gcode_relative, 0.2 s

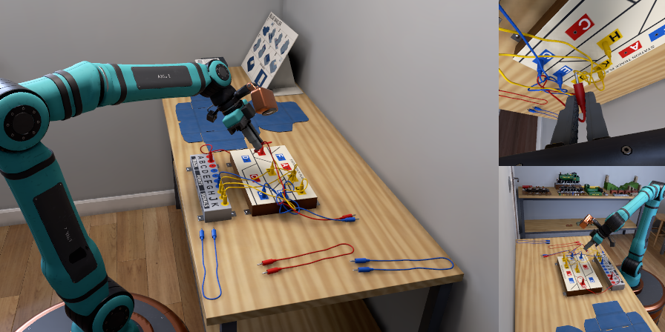R 566 94 967, 45 -39 -80, 65 76 0, 11. Camera 20 -981 1604, 37 78 -51, 90 -43 1

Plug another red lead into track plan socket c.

G91 G1 X3.6 Y4.5 Z-27.5 A-1.5 B-1.2 C4.2 S0.0
